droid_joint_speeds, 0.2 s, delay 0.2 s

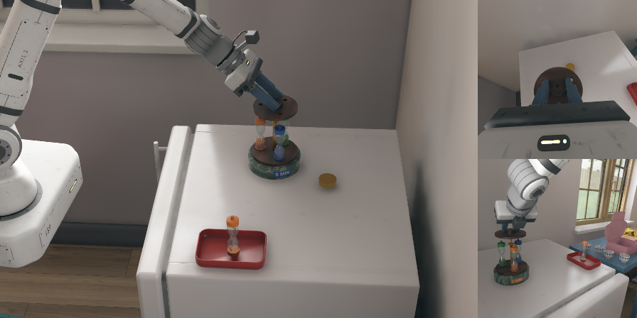R joints -36 24 110 -80 29 -73, 621 282 183, 75 -4 -67, -5 -100 0, 33. Torso joints 488. Camera 843 -1229 1174, -16 78 -60, 98 19 -2

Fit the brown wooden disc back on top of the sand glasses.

[0.00, 0.03, 0.02, -0.08, -0.01, 0.10, 0.81, 0.000]
